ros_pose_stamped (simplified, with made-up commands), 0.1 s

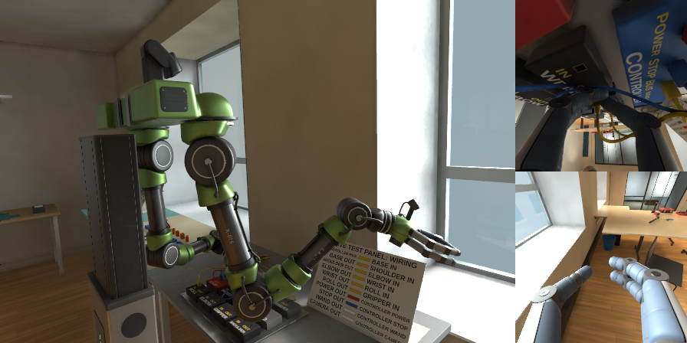R 466 -633 427, 15 -93 -34, -98 -19 8, 24, tips 0 -21 145, 12 20 146, -12 20 146. L 419 209 61, -19 -58 -79, 89 -44 10, 0, tips 0 6 141, 12 1 140, -12 -17 148. Base. Camera -310 -910 719, 61 78 -11, 79 -62 -5
right_pose: {position: {x: 0.4661, y: -0.6330, z: 0.4266}, orientation: {x: 0.647, y: -0.502, z: 0.421, w: 0.390}}
right_gripper: {position: 0.0238}
right_thumb: {thumb_x: 0.0000, thumb_y: -0.0209, thumb_z: 0.1451}
right_index: {index_x: 0.0115, index_y: 0.0197, index_z: 0.1464}
right_middle: {middle_x: -0.0115, middle_y: 0.0201, middle_z: 0.1463}
left_pose: {position: {x: 0.4193, y: 0.2086, z: 0.0614}, orientation: {x: 0.813, y: 0.485, z: -0.244, w: 0.210}}
left_gripper: {position: 0.0000}
left_thumb: {thumb_x: 0.0000, thumb_y: 0.0062, thumb_z: 0.1413}
left_index: {index_x: 0.0115, index_y: 0.0012, index_z: 0.1404}
left_middle: {middle_x: -0.0115, middle_y: -0.0171, middle_z: 0.1477}
base: {forward: 0.0000, left: 0.0000, turn_left: 0.000}

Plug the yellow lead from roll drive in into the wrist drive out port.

right_pose: {position: {x: 0.4671, y: -0.6329, z: 0.4267}, orientation: {x: 0.647, y: -0.502, z: 0.421, w: 0.391}}
right_gripper: {position: 0.0237}
right_thumb: {thumb_x: 0.0000, thumb_y: -0.0202, thumb_z: 0.1450}
right_index: {index_x: 0.0115, index_y: 0.0199, index_z: 0.1461}
right_middle: {middle_x: -0.0115, middle_y: 0.0196, middle_z: 0.1464}
left_pose: {position: {x: 0.4182, y: 0.2075, z: 0.0519}, orientation: {x: 0.813, y: 0.486, z: -0.242, w: 0.209}}
left_thumb: {thumb_x: 0.0000, thumb_y: -0.0123, thumb_z: 0.1308}
left_index: {index_x: 0.0115, index_y: 0.0069, index_z: 0.1372}
left_middle: {middle_x: -0.0115, middle_y: 0.0101, middle_z: 0.1357}
base: {forward: 0.0000, left: 0.0001, turn_left: 0.000}
